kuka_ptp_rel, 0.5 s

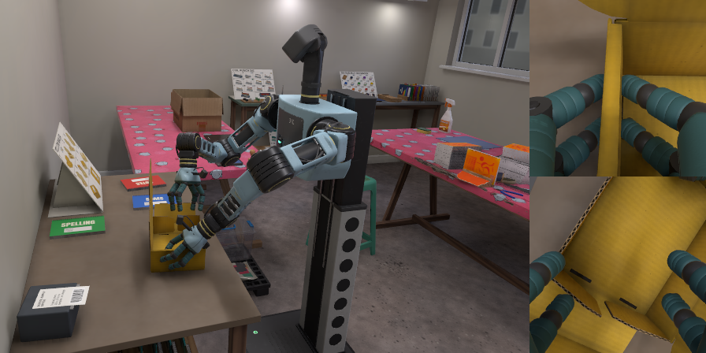R joints 33 29 -40 112 55 -94 23, 444 -68 126, 11 36 -93, 86 44 27, 72, tips 18 -45 131, 19 43 131, -19 43 131, -19 -43 131. L joints 89 28 -135 106 9 -57 -150, 536 115 40, 76 -8 -65, -11 -99 0, 3, tips 19 7 129, 19 -12 131, -19 -11 131, -19 8 129. Torso joints 692. Base. Camera 704 1252 729, -36 -87 -34, -93 36 6

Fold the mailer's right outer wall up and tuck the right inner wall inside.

R: PTP_REL {A1 -18.90, A2 0.94, A3 21.67, A4 7.60, A5 0.03, A6 1.98, A7 46.84}
R: GRIP(87.0)
R: SET_thumb({thumb_x 0.1, thumb_y -5.2, thumb_z -0.1})
R: SET_index({index_x 0.0, index_y 5.6, index_z 0.1})
R: SET_middle({middle_x 0.0, middle_y 5.5, middle_z 0.0})
R: SET_ring({ring_x 0.0, ring_y -5.5, ring_z 0.1})
L: PTP_REL {A1 -0.01, A2 -0.02, A3 0.01, A4 -0.06, A5 0.02, A6 0.05, A7 -0.01}
L: GRIP(0.0)
